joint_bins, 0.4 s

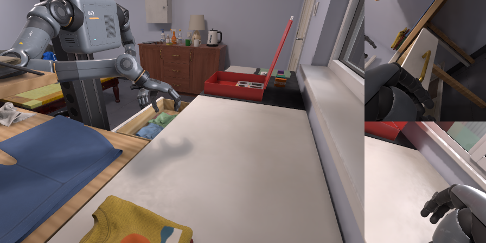R joints 12 58 -31 117 37 -46 24, 567 -214 874, 15 7 -99, 89 42 17, 61, tips 16 8 123, 27 85 124, 6 86 124, -16 86 121. L joints -30 53 -47 122 39 -7 -47, 250 109 678, 32 -21 -92, -34 89 -32, 10, tips 16 -33 124, 25 -60 125, 6 -61 125, -14 -61 121. Torso joints 663. Base. Camera 900 -874 1199, -33 82 -47, 93 37 0

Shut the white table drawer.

132 133 129 124 141 132 119 164 128 128 128 128 128 128 128 128 128 128 128 128 128 128 128 128 128 128 128 28 128 128 128 128 128 128 128 128 128 128 128 128 128 128 128 128
